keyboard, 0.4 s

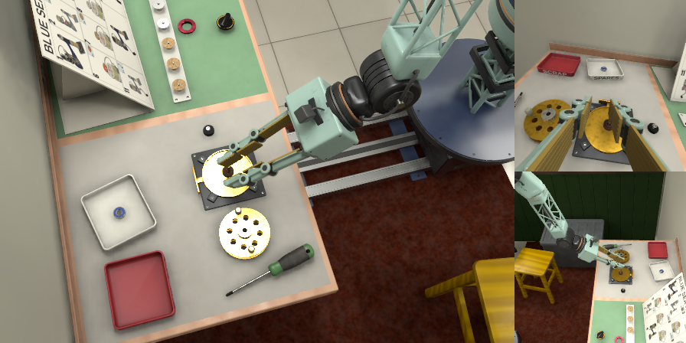R -18 965 417, -78 58 -24, -29 1 96, 36. Camera 1050, 3 92 39, 100 -3 0

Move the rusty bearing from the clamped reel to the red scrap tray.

> a5 w18 j1
